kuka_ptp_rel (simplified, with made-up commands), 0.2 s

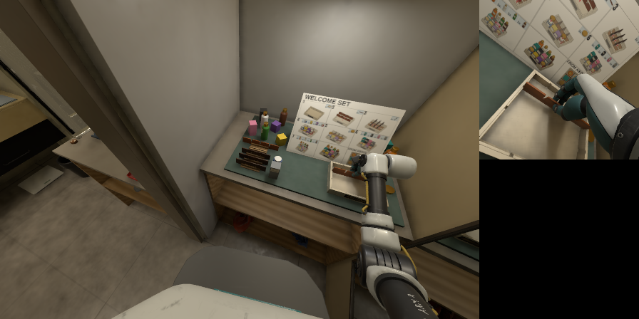R joints 30 23 77 19 -67 3, 594 -409 67, 5 0 -100, 99 -13 5, 0, tips 14 39 124, 23 53 125, 6 53 126, -10 43 55, -22 42 50. Torso joints 380. Base. Camera 78 11 658, 64 13 -76, 20 -98 -1

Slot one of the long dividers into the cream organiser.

PTP_REL {A1 -0.16, A2 -0.14, A3 -0.57, A4 -0.05, A5 0.72, A6 -0.16}
